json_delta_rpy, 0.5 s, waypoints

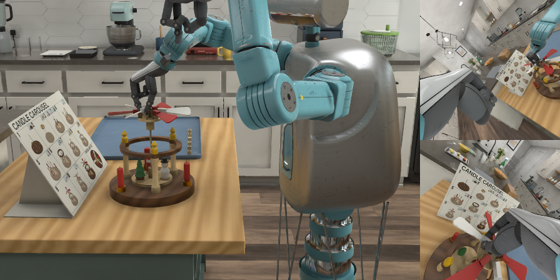R 553 -24 269, 3 7 -100, 93 -37 0, 1, tips 16 35 124, 17 57 126, 7 45 62. L 420 316 502, 23 -11 -97, -87 42 -25, 0, tips 21 -44 80, 17 -47 124, 6 -43 74. Base. Camera 327 1444 626, 2 -96 -30, -100 -2 0

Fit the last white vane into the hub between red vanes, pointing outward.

{"right": {"position": {"x": -0.3, "y": 0.1, "z": -10.8}, "grip": 0.00, "thumb": {"thumb_x": 1.5, "thumb_y": 10.2, "thumb_z": -3.0}, "index": {"index_x": 0.7, "index_y": -10.8, "index_z": -4.3}, "middle": {"middle_x": 0.0, "middle_y": 0.0, "middle_z": -0.1}}, "left": {"position": {"x": 0.0, "y": 0.1, "z": 0.0}, "thumb": {"thumb_x": 0.5, "thumb_y": -0.7, "thumb_z": 0.8}, "index": {"index_x": -0.5, "index_y": -1.1, "index_z": 0.9}, "middle": {"middle_x": 0.2, "middle_y": 0.2, "middle_z": 0.5}}}
